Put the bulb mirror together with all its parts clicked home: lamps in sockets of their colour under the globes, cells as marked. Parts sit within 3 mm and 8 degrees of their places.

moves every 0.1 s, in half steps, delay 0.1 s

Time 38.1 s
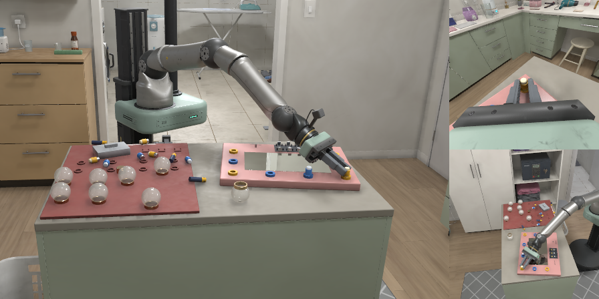C520 R591623556570545444437500422016e499562654

R499542501
R499538501
R499520501
R499502501
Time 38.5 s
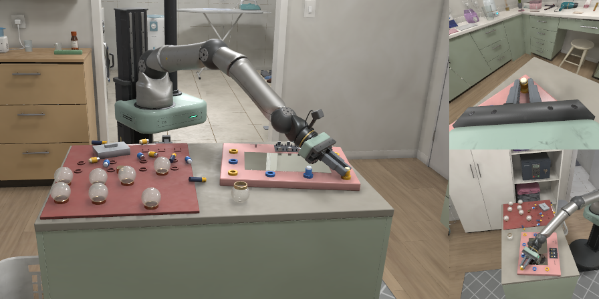C520 R591623556570545444437501422016e498562654

R499498501
R499498501
hold
hold
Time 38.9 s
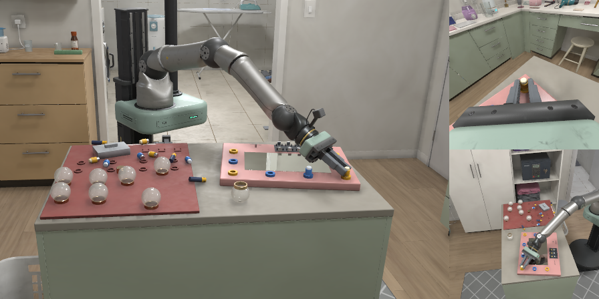C520 R591623556569547445437501422016e499561655

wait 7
R500500500500500500510
R500500500500500500505
hold
hold
hold
hold
